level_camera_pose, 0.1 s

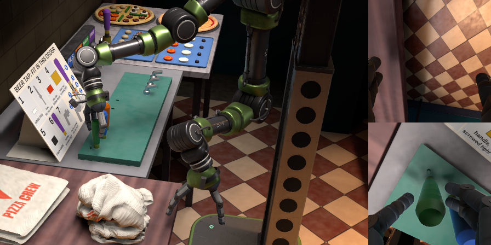R -236 925 1539, 1 100 0, -53 0 85, 43, tips 0 -31 146, 12 29 147, -12 29 147. L 89 967 1179, -12 98 -15, 99 10 -13, 126, tips 0 75 145, 12 -74 147, -12 -74 147. Base. Camera 994, 3 50 87, 100 -6 0
R441731635501600500447500585043t500500500i500500500m500500500 L522742545488598485599510487126t500500500i500500500m500500500 B500500500

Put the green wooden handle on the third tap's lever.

R441735635501600500447500585043
